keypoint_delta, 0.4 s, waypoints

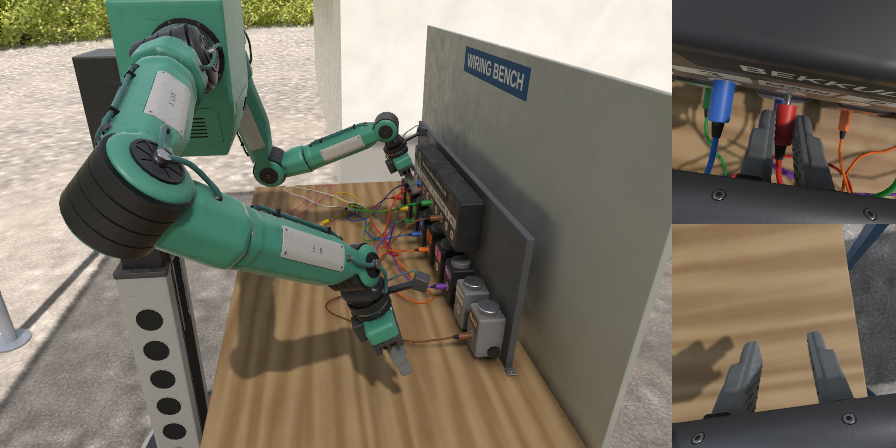R 104 581 660, 42 91 3, 8 0 -100, 36. L 224 547 1372, 43 90 4, 7 1 -100, 14. Base. Camera 755, -1 44 90, 100 2 0

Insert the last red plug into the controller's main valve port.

R498500501503499500503499500 L522498501500500515502500486
